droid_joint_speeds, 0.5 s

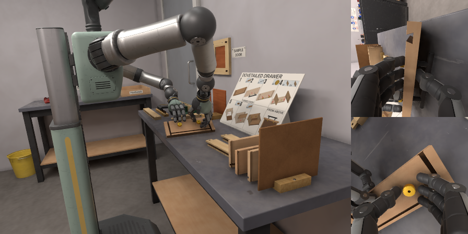R joints 106 55 -126 120 -33 6 -163, 475 -123 859, 11 55 -83, 74 -61 -30, 27, tips 0 -23 145, 23 21 146, 0 22 146, -23 21 146. L joints 67 43 -93 113 -31 14 53, 396 -64 856, -18 -85 -50, 10 49 -87, 12, tips 0 16 145, 23 -14 146, 0 -14 146, -23 -14 146. Torso joints 678. Base. Camera -29 -1110 1141, 35 91 -22, 92 -38 -7

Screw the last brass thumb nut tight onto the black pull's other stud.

[0.00, -0.01, 0.00, 0.00, 0.00, 0.00, -0.07, 0.85, 0.000, 0.012, 0.000, 0.000, -0.009, 0.000, 0.000, -0.008, 0.000, 0.000, -0.007, 0.000, 0.00, 0.00, 0.00, 0.00, 0.00, 0.00, 0.00, 1.00, 0.000, 0.000, 0.000, 0.000, 0.000, 0.000, 0.000, 0.000, 0.000, 0.000, 0.000, 0.000, 0.000, 0.000, 0.000, 0.000]
